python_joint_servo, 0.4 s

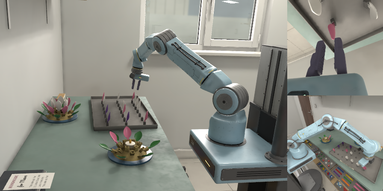R joints 48 56 -31 65 17 73 -3, 387 -585 107, 15 -3 -99, 97 -17 15, 19. Torso joints 473. Base. Camera 581 1034 508, -15 -95 -27, -99 14 4
arm.servo_j([0.843, 0.985, -0.537, 1.138, 0.289, 1.277, -0.059])
arm.gripper.move(0.019)
torso.move(0.473)
base.move(0.000, 0.000, 0.000)

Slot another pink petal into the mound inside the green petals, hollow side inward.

arm.servo_j([0.866, 1.019, -0.534, 1.078, 0.282, 1.299, -0.063])
